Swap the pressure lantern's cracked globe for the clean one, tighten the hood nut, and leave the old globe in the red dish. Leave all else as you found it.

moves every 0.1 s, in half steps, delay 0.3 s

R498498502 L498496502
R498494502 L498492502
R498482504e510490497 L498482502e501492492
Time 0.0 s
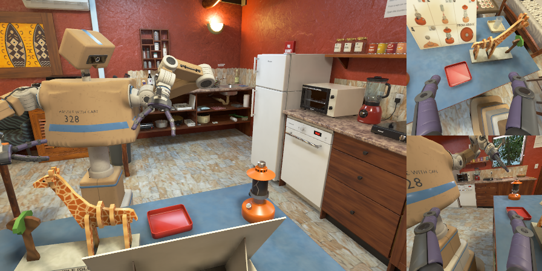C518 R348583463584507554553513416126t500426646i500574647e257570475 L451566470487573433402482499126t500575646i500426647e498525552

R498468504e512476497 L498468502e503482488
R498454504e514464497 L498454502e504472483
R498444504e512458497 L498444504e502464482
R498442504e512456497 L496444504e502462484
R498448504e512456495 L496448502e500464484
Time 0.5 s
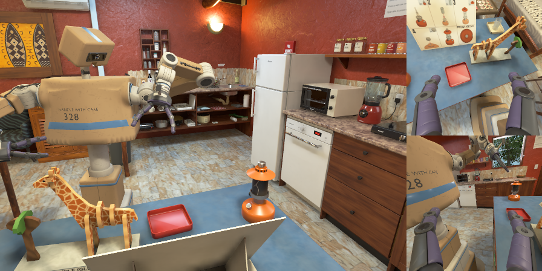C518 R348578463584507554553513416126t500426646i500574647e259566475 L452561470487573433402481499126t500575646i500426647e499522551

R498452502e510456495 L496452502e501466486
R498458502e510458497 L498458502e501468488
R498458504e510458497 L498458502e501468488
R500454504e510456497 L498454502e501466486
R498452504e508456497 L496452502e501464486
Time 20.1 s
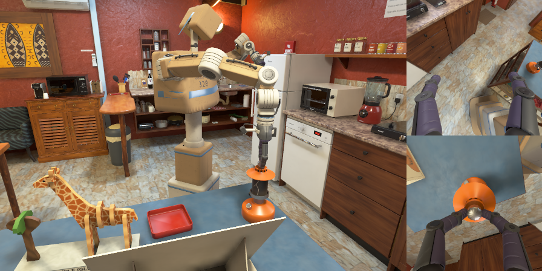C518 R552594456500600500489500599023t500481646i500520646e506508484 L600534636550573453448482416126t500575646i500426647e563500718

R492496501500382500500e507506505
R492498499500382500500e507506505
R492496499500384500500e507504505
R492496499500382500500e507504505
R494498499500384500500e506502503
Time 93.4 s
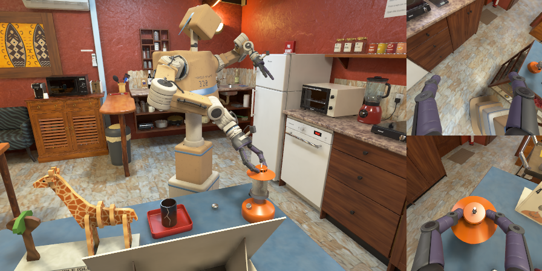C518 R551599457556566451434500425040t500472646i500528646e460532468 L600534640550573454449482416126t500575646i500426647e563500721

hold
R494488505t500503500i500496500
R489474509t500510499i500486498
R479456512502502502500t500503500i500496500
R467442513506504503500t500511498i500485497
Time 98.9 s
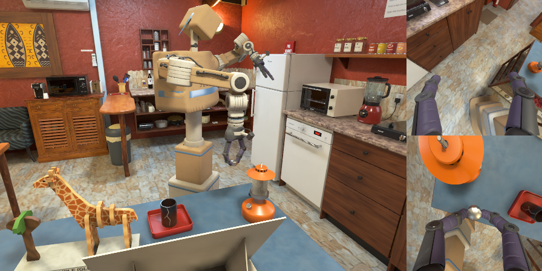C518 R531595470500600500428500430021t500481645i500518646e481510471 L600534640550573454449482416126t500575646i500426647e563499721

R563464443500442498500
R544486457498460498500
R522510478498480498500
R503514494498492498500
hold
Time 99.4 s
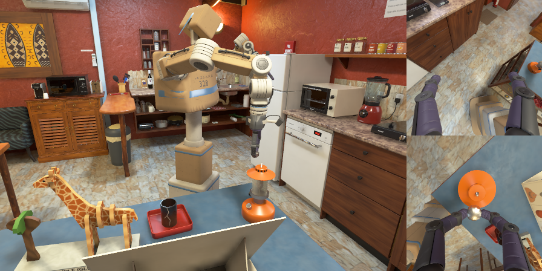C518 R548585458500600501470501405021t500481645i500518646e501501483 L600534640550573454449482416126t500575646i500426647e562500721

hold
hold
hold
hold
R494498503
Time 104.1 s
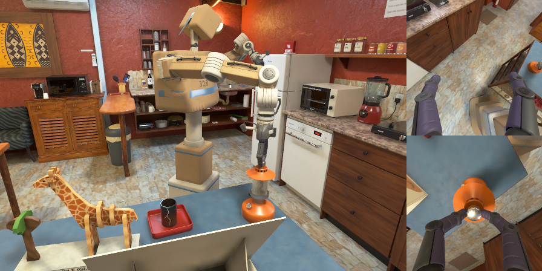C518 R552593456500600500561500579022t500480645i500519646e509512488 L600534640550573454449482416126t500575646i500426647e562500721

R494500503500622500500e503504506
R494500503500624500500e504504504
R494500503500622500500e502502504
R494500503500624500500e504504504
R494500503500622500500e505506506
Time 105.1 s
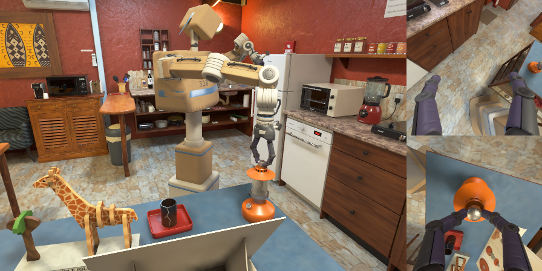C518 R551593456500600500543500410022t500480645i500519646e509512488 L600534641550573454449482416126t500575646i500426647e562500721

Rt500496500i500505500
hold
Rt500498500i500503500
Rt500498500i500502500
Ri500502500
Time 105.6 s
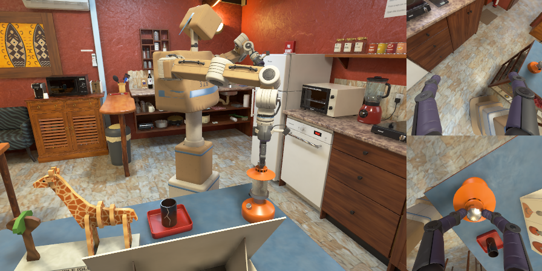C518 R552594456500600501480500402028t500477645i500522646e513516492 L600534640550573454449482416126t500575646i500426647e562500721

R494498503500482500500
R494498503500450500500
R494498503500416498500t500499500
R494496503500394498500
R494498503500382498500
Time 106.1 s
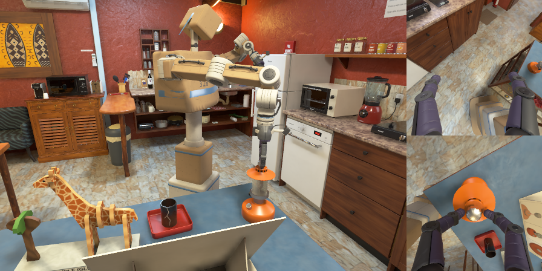C518 R552594456500600500495500400036t500474645i500526646e512515491 L600534640550573454449482416126t500575646i500426647e562500721

R494498503500380500500
R494498503500380500500
R494496503502380500500
R494498503502380500500e502494502
R494498503502378500500e506500501
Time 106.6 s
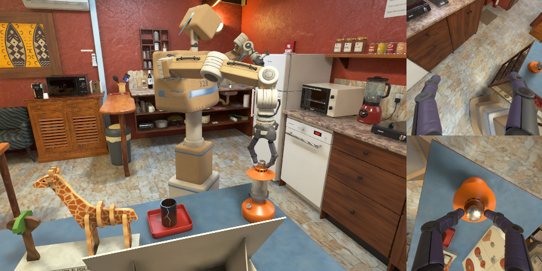C518 R552594456500600500582500443037t500473645i500526646e508510487 L600534640550573454449482416126t500575646i500426647e562500721

R496498502500382498500e502506504
R496496502500378498500
R496498502500380500500e508504503
R494498503500380500500e507506505
R496498502500378500500e509508505
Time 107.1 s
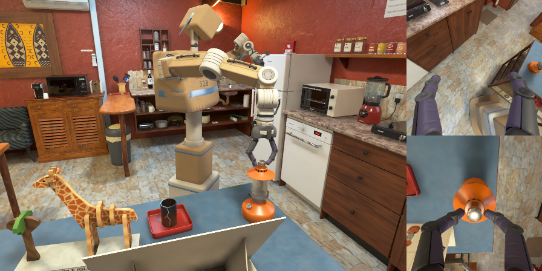C518 R551594456500600500590500544037t500473645i500526646e507508486 L600534640550573454449482416126t500575646i500426647e562500721

R494498501500380500500e507506505
R496498502500380500500
R496498502500380500500e507504505
R494496503500380500500e505504506
R494498501502378498500e502508504
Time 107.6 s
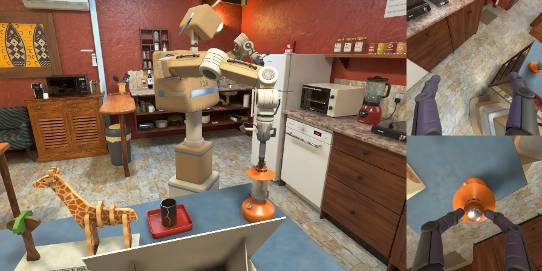C518 R551594456500600500505500600037t500473645i500526646e507508486 L600534640550573454449482416126t500575646i500426647e562500721

R496498500502378498500e502500502
R496498500500378500500e506502503
R496496502498378500500t500504500i500496500e508506503
R494498503500380500500
R496498500502384498500i500496500e504504504
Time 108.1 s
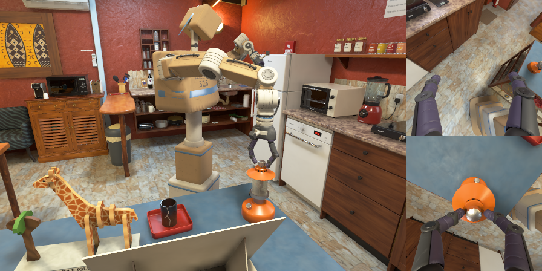C518 R552594456500600500415500553037t500473645i500526646e507508486 L600534640550573454449482416126t500575646i500426647e562500721

R496498502500398498500t500504500i500496500e502508504
R494498503500428498500i500496501
R494498501500468500500t500504500i500496500
R494498501500510500500t500502499i500496498
R496498502500548500500t500506498i500491496
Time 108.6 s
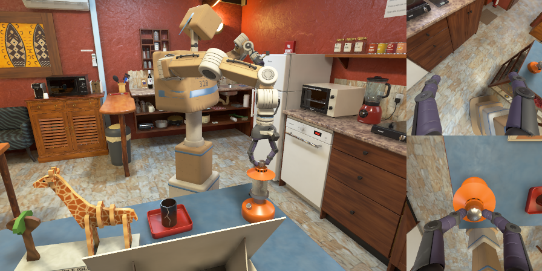C518 R552594457500600500406500466026t500479646i500521647e506508486 L600534640550573454449482416126t500575646i500426647e562500721

R496498502500580500500t500510496i500485494
R496498500500606500500i500486495
R494496501500618500500t500510497i500485495e511516511
R494498503500622502500e513508509
R494498503500620502500
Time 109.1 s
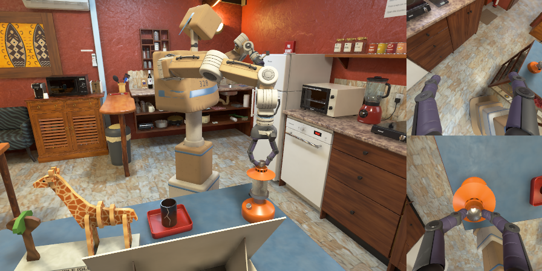C518 R552594456500600500400500501023t500480645i500519646e507510486 L600534640550573454449482416126t500575646i500426647e562500721

R494496503500620500500e505506508
R492498503500620500500e500500500
R492498503500622500500e500500504
R492498503500622502500e507500507
R494498503500624502500e511502507
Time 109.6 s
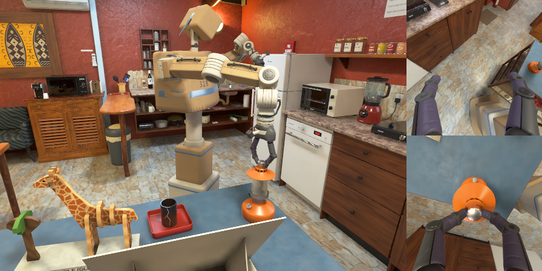C518 R552594456500600500461500592022t500480645i500519646e508512487 L600534640550573454449482416126t500575646i500426647e562500721

R494496503500622500500
R494496503500622500500e506504503
R492498503500622500500e504504504
R492498503500622500500e503504506
R494498503500622500500e504502502
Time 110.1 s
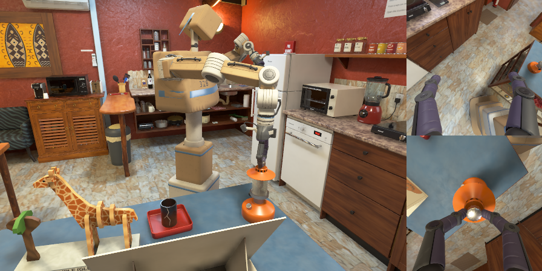C518 R552594456500600500563500578022t500480645i500519646e509512488 L600534640550573454449482416126t500575646i500426647e562500721

R494498503500622500500e502502504
R494498505500622500500e502504504
R494498503500620500500e505504506
R494498503500620500500e505504508
R494496503500620500500e505504506
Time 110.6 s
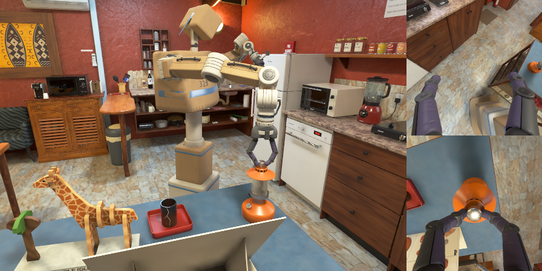C518 R552594456500600500598500482022t500480645i500519646e508512488 L600534640550573454449482416126t500575646i500426647e562500721

R494498503500622500500e507508507
R494498503500618500500
R496498502500614500500t500505499i500493498
R496498504500602500500t500501500i500501500
R494498505500572500500t500498500i500502500
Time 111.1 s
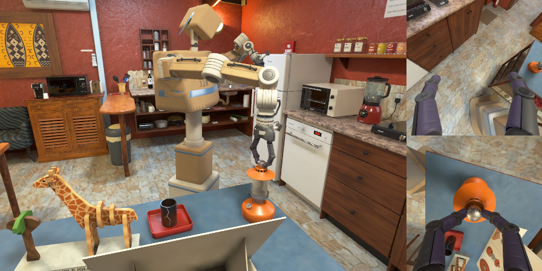C518 R551594456500600500543500410022t500480645i500519646e509512488 L600534640550573454449482416126t500575646i500426647e562500721

R494498503500536500500t500496500i500504500
Rt500495500i500504500
hold
hold
Rt500499500i500502500
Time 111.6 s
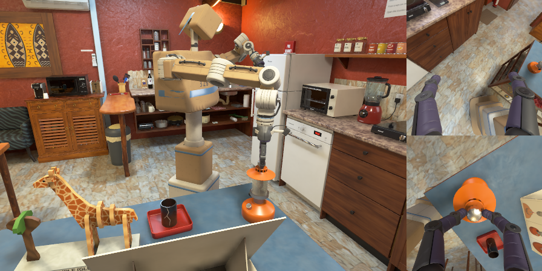C518 R552594456500600501480501402031t500476646i500523646e513516493 L600534640550573454449482416126t500575646i500426647e562500721

R494498505500494500500t500499500
R494498505500466500500
R494496503500434500500
R492496501500404498500
R492496503500388498500
R492498503500380498500
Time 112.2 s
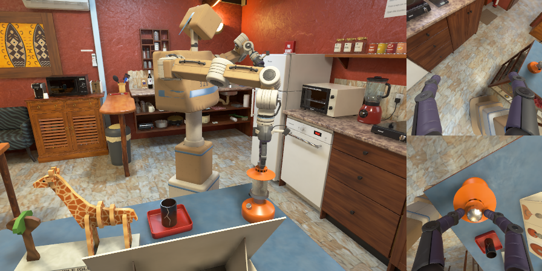C518 R552594456500600501496501400036t500473646i500526646e512515491 L600534641550573454449482416126t500575646i500426647e562500721

R494498505500380500500
R494498503500380500500
R496496502500380500500
R496496502502380500500e504494502
R496498502502380500500e506502503
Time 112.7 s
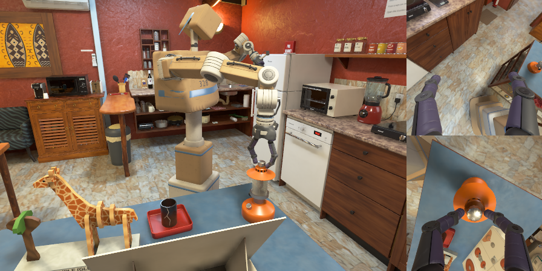C518 R551594456500600500582500442036t500473646i500526646e507510487 L600534640550573454449482416126t500575646i500426647e562500721

R496498502500380498500e502508504
R494496501500380498500
R494498501500380500500e506504503
R494498503500380500500e507508507
R496498502500378500500
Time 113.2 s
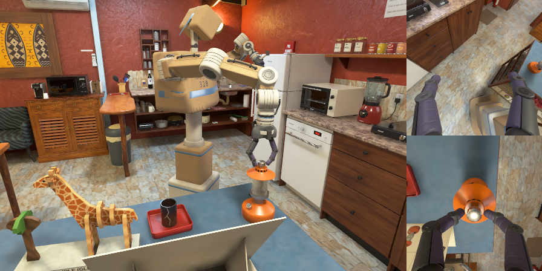C518 R552594457500600500594500534036t500473646i500526646e507508486 L600534640550573454449482416126t500575646i500426647e562500721

R494498503500380500500e504504504
R494496503500378500500e506508503
R496498502500380500500
R496498500500380500500e507500505
R496498502500380500500e506504503
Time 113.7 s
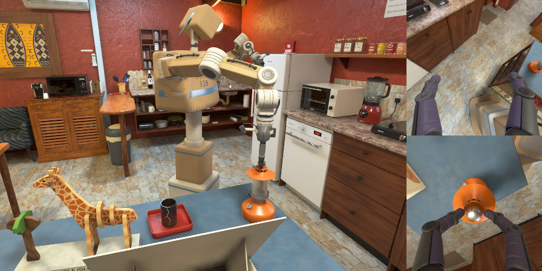C518 R551594457500600500505500600036t500473646i500526646e506508486 L600534640550573454449482416126t500575646i500426647e562500721

R496496502500378498500e502510504
R494498501500380498500t500505500i500495500
R494498501500380500500e504502504
R494498501500380500500t500505500e507506507
R496496502500392500500t500501500i500495500
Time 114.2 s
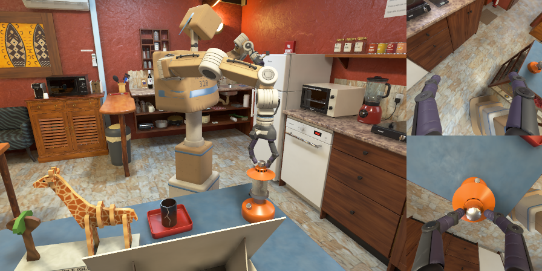C518 R552594457500600500415501553036t500474646i500526646e506508486 L600534640550573454449482416126t500575646i500426647e562499721

R496498502500410500500t500502499i500497499e507504507
R494498503500448500500t500505498i500493498
R496498500500486500500t500510497i500488496
R496496500500532500500t500510497i500486495
R496498500500566500500t500511497i500485495
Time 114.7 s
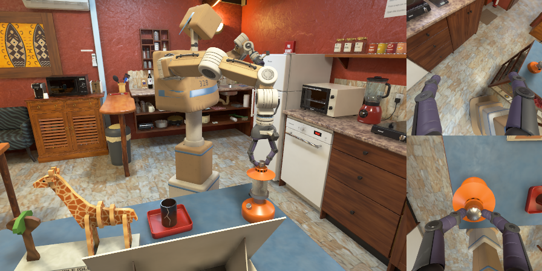C518 R551594457500600500406500465026t500478646i500520646e506508486 L600534640550573454449482416126t500575646i500426647e562500721

R496498500500594498500
R496498500500610500500
R494498501500620500500e509512509
R494498501500622500500e503504506
R492498501500622500500e502504502
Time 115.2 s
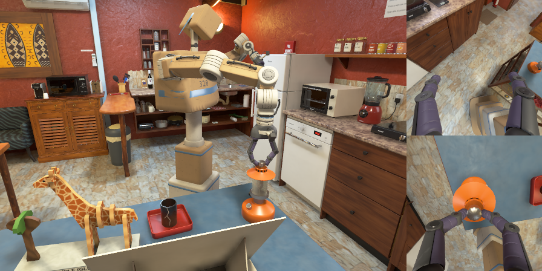C518 R552594457501600500401501512023t500481646i500519646e508511487 L600534641550573454449482416126t500575646i500426647e562500721

R492498501500624502500e509500505
R492498501500624502500e509500507
R490498501500622502500e509502505
R490498503500622500500e507510505
R490498503500620500500e505508506
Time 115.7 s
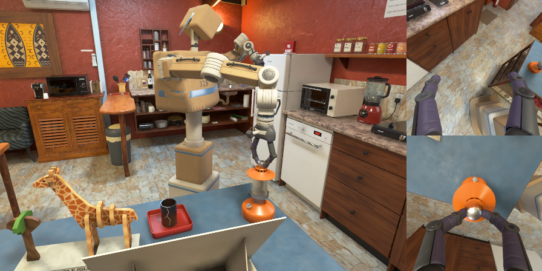C518 R552594456500600500462500592022t500480646i500519646e508511487 L600534641550573454449482416126t500575646i500426647e562500721

R490498503500620500500e505504506
R492498503500624502500e509500507
R492498505500624502500e509502507
R491498507500622502500e507504505
R492498505500620500500e507506505
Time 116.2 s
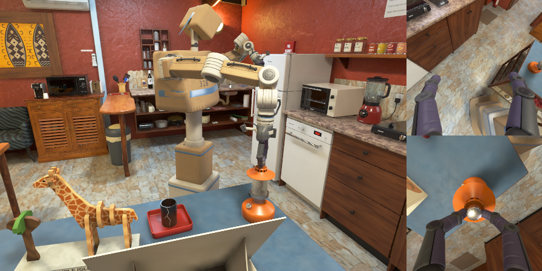C518 R552594456500600500553500585023t500480646i500519646e508511487 L600534640550573454449482416126t500575646i500426647e562499721

R492498505500620500500e507506505
R495498507500622500500e507504505
R495498507500622500500e505504506
R495498507500622500500e504502504
R495498507500622500500e504504504
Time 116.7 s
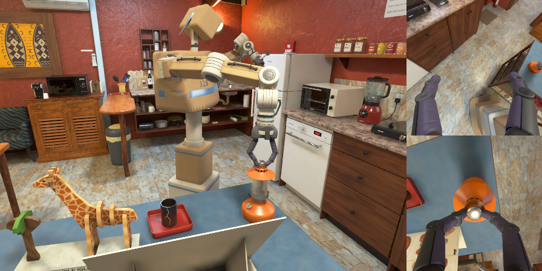C518 R551594456500600500600500494022t500481646i500519646e509512488 L600534640550573454449482416126t500575646i500426647e562500721

R497498506500624500500
R497498506500622500500t500507497i500488496e516518516
R499498506500606498500t500503499i500496499
R498498504500592498500t500499500i500501500
R496498504500554500500t500497500i500503500
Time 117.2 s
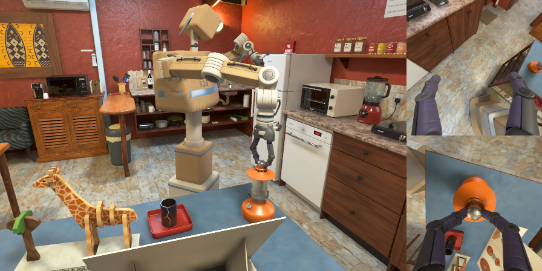C518 R551594456499600500533500406022t500480646i500519646e510513489 L600534640550573454449482416126t500575646i500426647e562500721

R496498504500522500500t500496500i500505500
Rt500494500i500506500
Rt500496500
Ri500502500
hold
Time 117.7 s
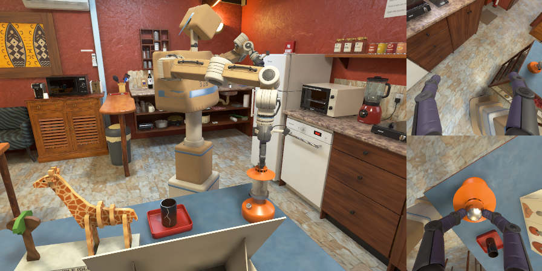C518 R552594456500600500480500402029t500477646i500522646e512515491 L600534640550573454449482416126t500575646i500426647e562500721

R494498503500482500500
R494498503500448500500
R494496505500416500500
R492496503500396498500
R492498503500384498500
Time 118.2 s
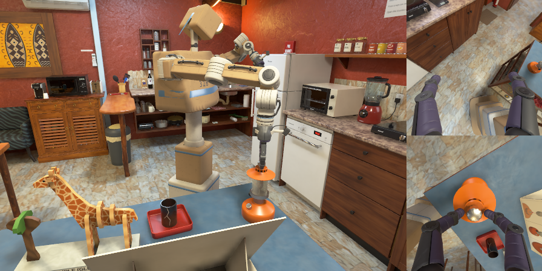C518 R552594456500600500489500401037t500473646i500526646e511515490 L600534640550573454449482416126t500575646i500426647e562500721

R494498503500378500500
R494496503500378500500
R496496502502378500500
R494498503502380500500e502494504
R496498502500378500500e507502505
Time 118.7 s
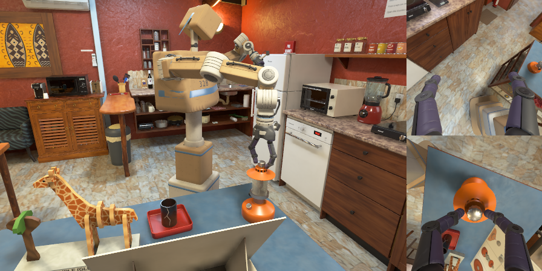C518 R551594456500600500575500434037t500473646i500526646e507510487 L600534640550573454449482416126t500575646i500426647e562500721

R496498500500378498500e502504504
R494498501500382500500e504502504
R494498503500380500500e505504506
R496496502500380500500e507504505
R496496502500378500500e506506503
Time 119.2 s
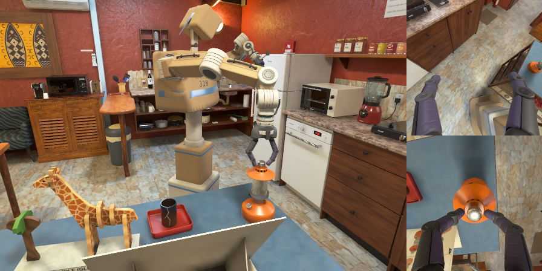C518 R551594456500600500594500534037t500473646i500526646e507508486 L600534640550573454449482416126t500575646i500426647e562500721

R494498503500378500500
R494498501500380500500e504506504
R494496501500378500500
R496498502502380500500e508506503
R496498500500380500500e507506507
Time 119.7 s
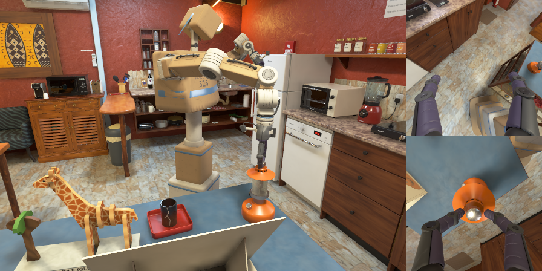C518 R551594456500600499516501599037t500473646i500526646e506508486 L600534640550573454449482416126t500575646i500426647e562500721

R496498502500378500500e506506503
R496498502500378498500e502508502
R494496501502378498500t500505500i500495500
R494498501500380500500e505502508
R494498503500386500500t500505500e507504505
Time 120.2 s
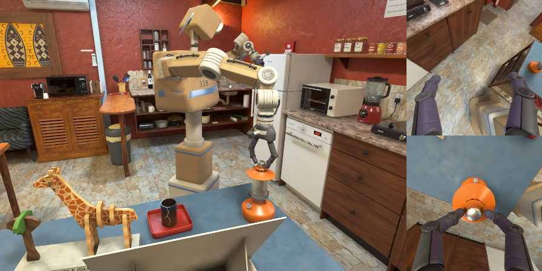C518 R551594457500600500421500561037t500473646i500526646e506508486 L600534640550573454449482416126t500575646i500426647e562500721

R496498502500400500500t500505500i500495500
R496498500500428500500t500502500i500498500e509506505
R496498502500464500500t500504498i500494498
R494498503500510500500t500508497i500488496
R494496503500550500500t500510496i500485494
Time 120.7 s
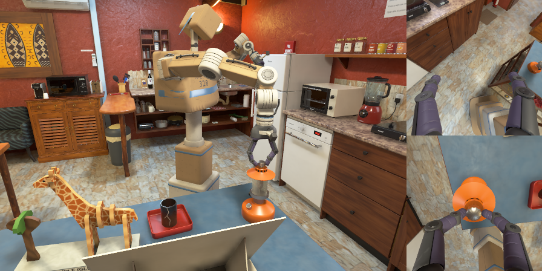C518 R551594456500600500404500470026t500479646i500521646e506508486 L600534640550573454449482416126t500575646i500426647e562500721

R494498501500582500500t500506498i500491497
R494498501500604500500i500493498
R494496503500614500500t500507498i500492498e509512507
R494498503500620500500t500508498i500490497
R494498503498622500500t500509497i500488496e505506506
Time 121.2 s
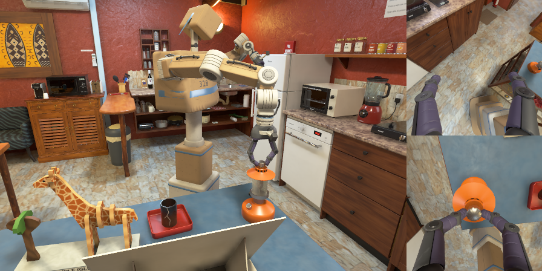C518 R551594456500600500400500502023t500479646i500519646e508511487 L600534640550573454449482416126t500575646i500426647e562500721

R494498503498620500500t500510497i500486495e504502502
R494496503500620500500i500485495e504498502
R494496503500620500500t500511496e509502507
R494498503500622500500e509504505
R494498503500622500500e507504507
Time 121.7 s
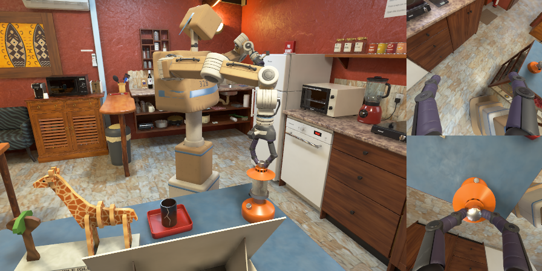C518 R552594456500600499452501588023t500480646i500519646e508511487 L600534640550573454449482416126t500575646i500426647e562500721

R494498503500620500500e507502507
R494496503500624500500e509504507
R494496503500622500500e509506509
R494498503500620500500e507504507
R494498503500620500500e505502506
